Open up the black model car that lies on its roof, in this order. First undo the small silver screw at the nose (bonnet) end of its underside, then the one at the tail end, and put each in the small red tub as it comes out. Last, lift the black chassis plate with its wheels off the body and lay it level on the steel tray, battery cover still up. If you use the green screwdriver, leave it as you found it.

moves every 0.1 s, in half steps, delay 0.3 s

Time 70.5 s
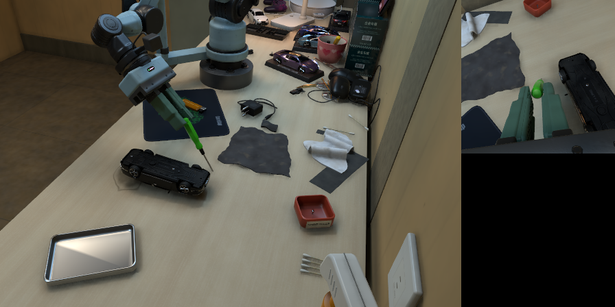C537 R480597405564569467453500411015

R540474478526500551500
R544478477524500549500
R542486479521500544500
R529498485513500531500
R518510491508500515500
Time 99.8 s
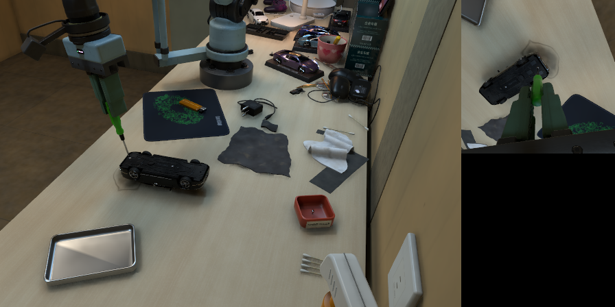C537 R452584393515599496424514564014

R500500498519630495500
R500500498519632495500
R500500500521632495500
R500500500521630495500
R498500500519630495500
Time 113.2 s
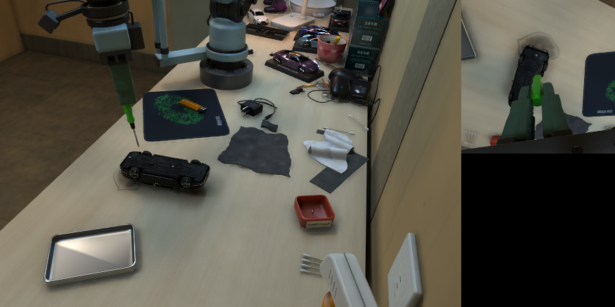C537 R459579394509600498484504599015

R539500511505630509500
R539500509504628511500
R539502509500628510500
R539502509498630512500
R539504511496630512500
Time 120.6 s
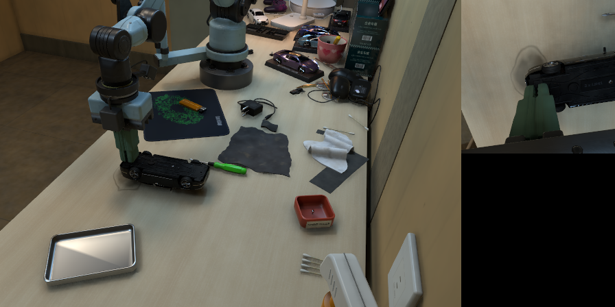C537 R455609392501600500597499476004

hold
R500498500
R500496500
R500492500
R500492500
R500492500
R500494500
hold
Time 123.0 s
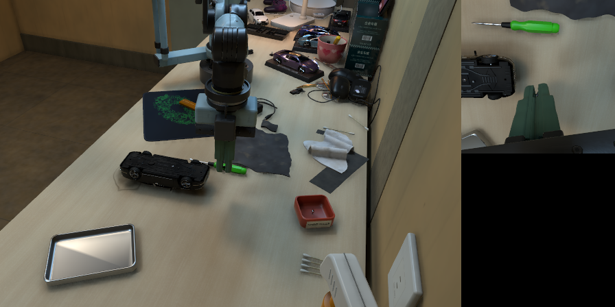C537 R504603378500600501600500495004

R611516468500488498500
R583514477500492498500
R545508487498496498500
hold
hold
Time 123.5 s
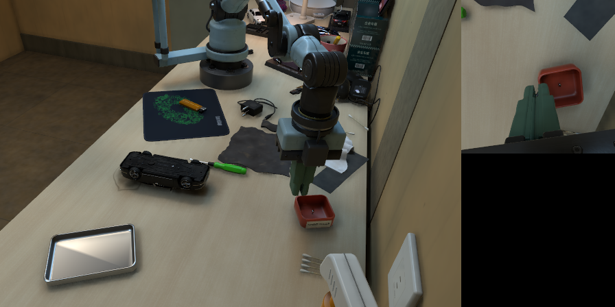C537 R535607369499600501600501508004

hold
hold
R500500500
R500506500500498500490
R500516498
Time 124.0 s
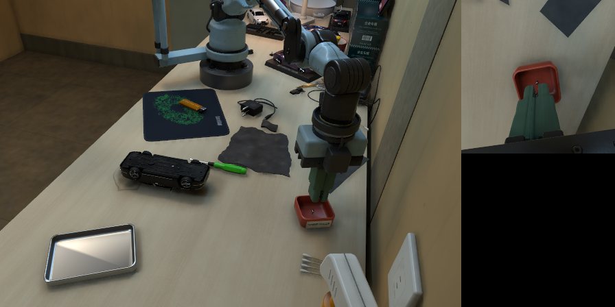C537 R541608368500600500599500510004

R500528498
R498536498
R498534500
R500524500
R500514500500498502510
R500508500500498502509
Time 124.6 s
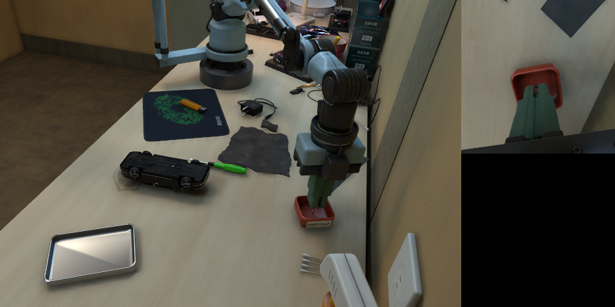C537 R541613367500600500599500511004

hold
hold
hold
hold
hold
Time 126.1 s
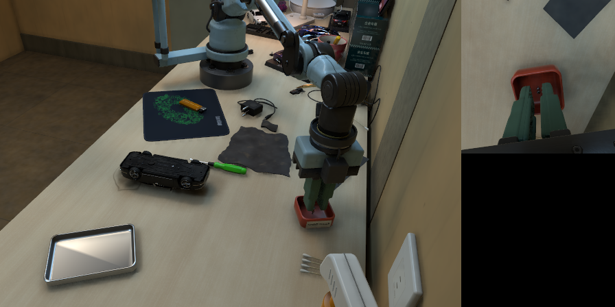C537 R540612367500600500599500513013

R366478539484428473533
R366480541480428474500
R366482541476430476500
R364486540474430475500
R364490540469430477500
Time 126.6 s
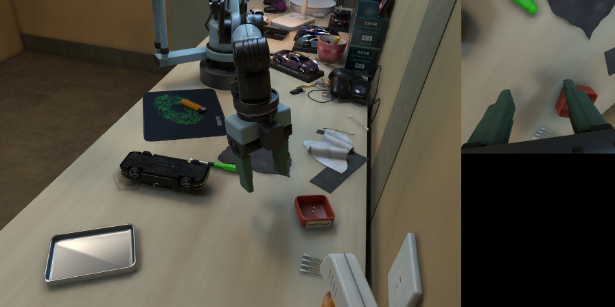C537 R515604375520598495582486556066

R370494539467432478500
R391496533470444483500
R419498523476460488500
R455498513487478492500
hold
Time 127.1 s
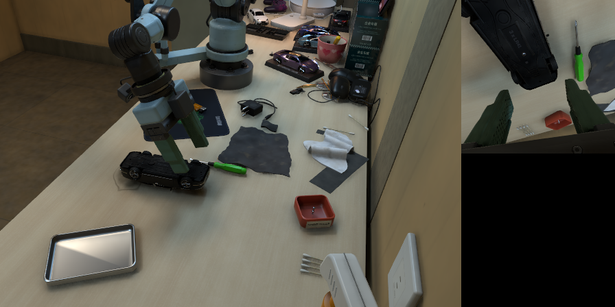C537 R483601384543589489537493593066

R498500502500498500500
hold
R500500500
R500506500
R500516500
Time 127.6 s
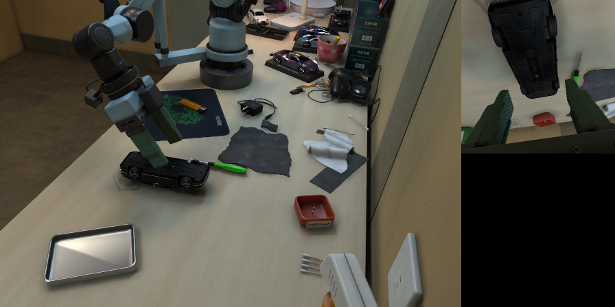C537 R475601387549586488523500597066

R500526500
R500528500500500502500
R500526500
R500518500
R500512500
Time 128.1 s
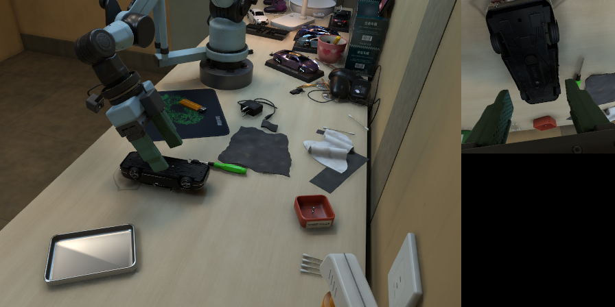C537 R475604387549586488523500597066

hold
hold
hold
R500500500500500500496
hold
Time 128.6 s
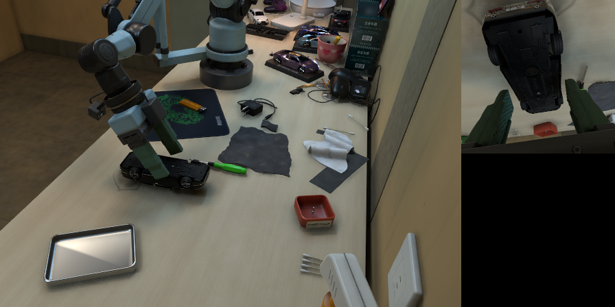C537 R475608387548587488523500597066

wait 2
R500500500500500500496
hold
R500500500500500500496
hold
R500500500500500500496
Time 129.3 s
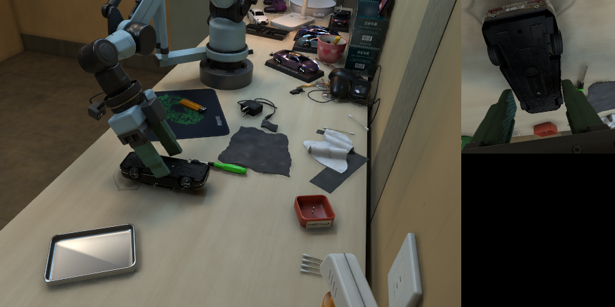C537 R475608387548587488523500597058

hold
hold
R500500500500500500496
hold
hold
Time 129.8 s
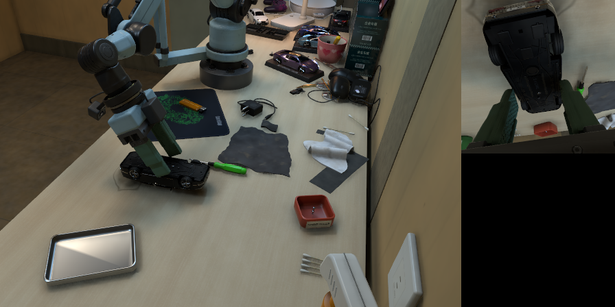C537 R475608387548587488523500597053

R500496500
R500492500
R500482500
R498472498502502500500
R492464485504514503500
R484462465507530507500
R470474436510558514500
R461488418513576518500
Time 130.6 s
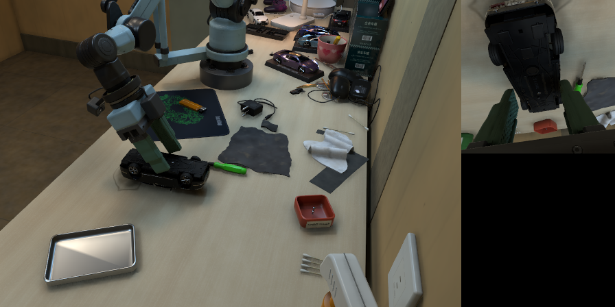C537 R475605387548587488524500597053

R470498436508560513500
R485500469503530507500
hold
hold
hold
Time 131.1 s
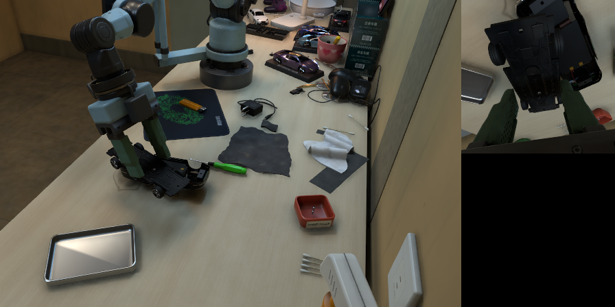C537 R469600374532592479561497579053

R491502482502518502500
R479502458501540506500
R461506429499570508500
R450512409495590507500
R442518399489602504500
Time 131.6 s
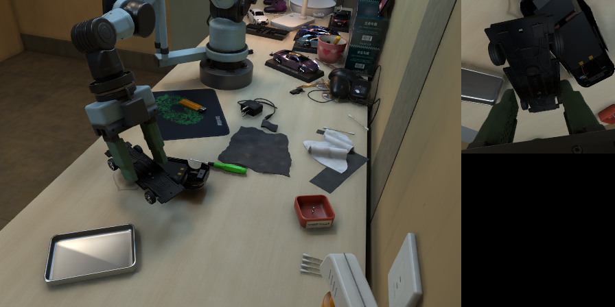C537 R467600371528593476569497572053

R442520399483604503500
R444524408478596500500
R453526419474584498500
R468530448480554497500
R482532473488530498500
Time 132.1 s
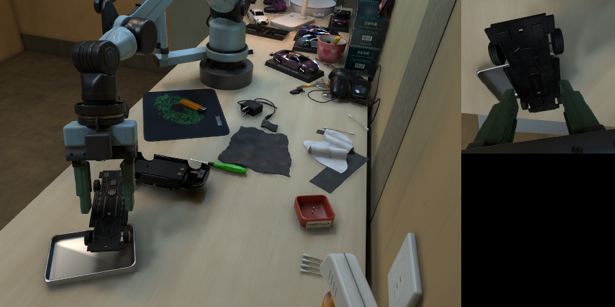C537 R455603349499591459600503505053

R493528491
R498520498
R500512500
hold
R500504500
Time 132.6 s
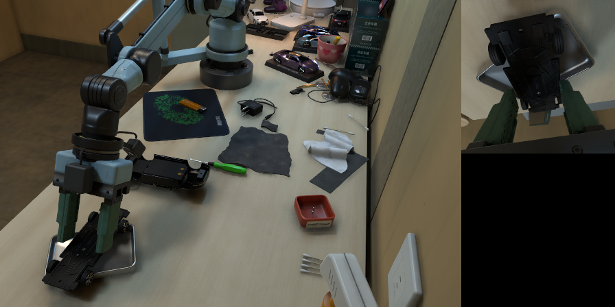C537 R449610340486586452596500472053

hold
hold
hold
hold
R500500500500500500517
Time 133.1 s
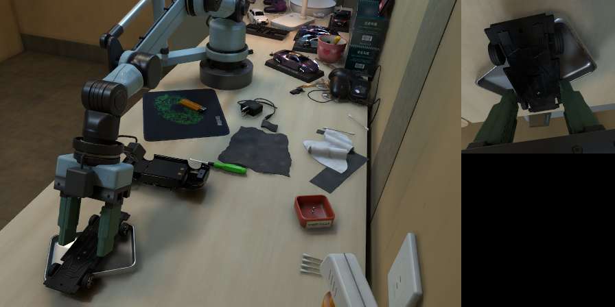C537 R449612340486587452596500472053

hold
hold
hold
hold
hold
hold
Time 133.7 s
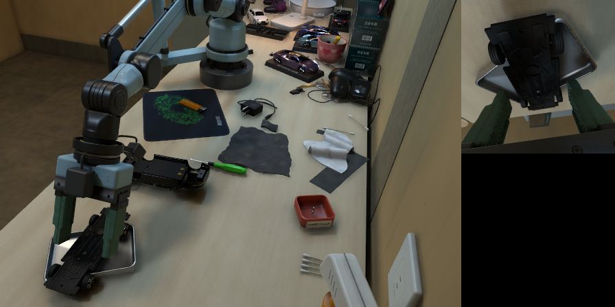C537 R449612340486587452596500472070

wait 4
R500498500
R500490500
R502476502
R504454513
R508430526
R511418534
R511422534
R508444526
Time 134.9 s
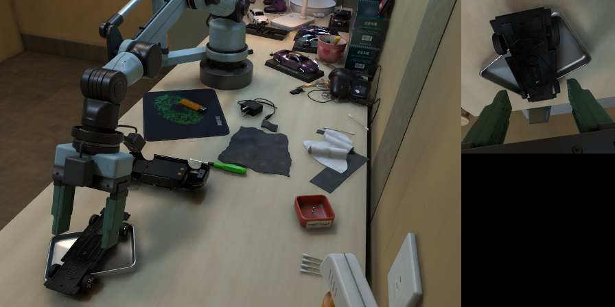C537 R450606341486587452596500472070

R504472513
hold
hold
hold
hold
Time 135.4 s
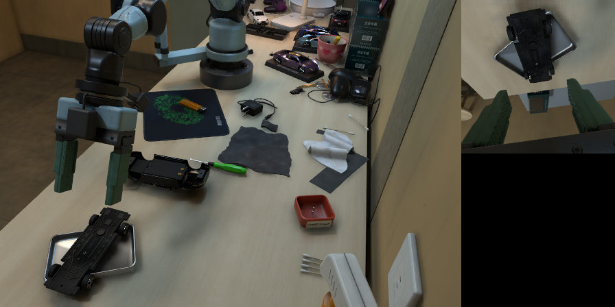C537 R452592347486587452596500472070

hold
hold
hold
hold
hold
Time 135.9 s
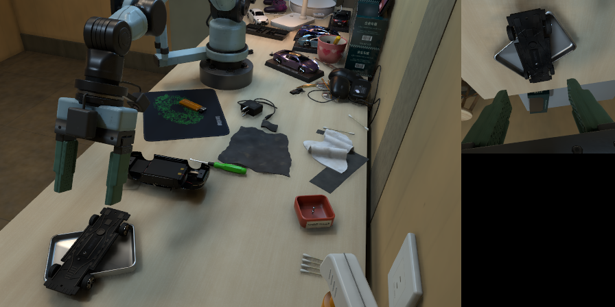C537 R452592347486587452596500472070

hold
hold
hold
hold
hold
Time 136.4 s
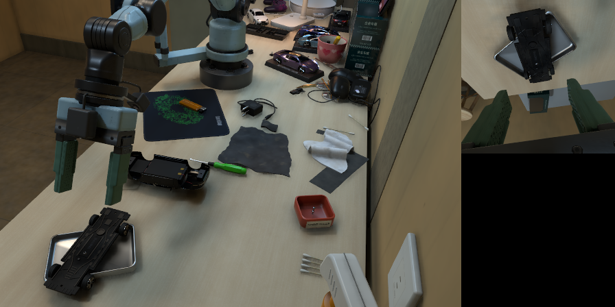C537 R452592347486587452596500472070

done
